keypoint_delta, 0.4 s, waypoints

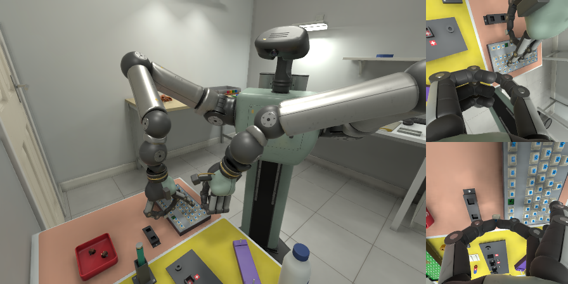R -148 476 497, 6 100 3, 77 -7 63, 0, tips 0 -10 128, 23 92 137, 0 6 130, -23 92 137. L -16 390 469, -42 87 27, -32 -41 85, 0, tips 0 -1 145, 23 -11 108, 0 -12 108, -23 -11 108. Base. Camera 540, 1 39 92, 100 -2 0

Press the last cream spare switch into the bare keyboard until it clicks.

R525518536490499493490501493t500508496i500498502m500488493r500497502 L500500499t500500500i500500499m500500500r500499500
